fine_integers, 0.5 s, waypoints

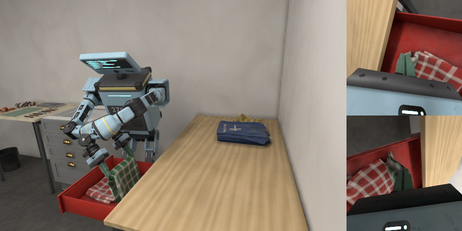R 371 151 860, 12 61 -78, 5 78 62, 3. L 598 129 862, 23 61 -76, 4 -79 -62, 2. Base. Camera 1441 729 1448, -92 -26 -29, -25 97 -5
37134,15098,85952,1356,28728,9942,338,59770,12855,86224,-24600,486,-3000,192,0,0,0

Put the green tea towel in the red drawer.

36065,4307,79107,1439,29856,6580,84,58629,2025,79576,-27043,906,-3171,0,5,10,0
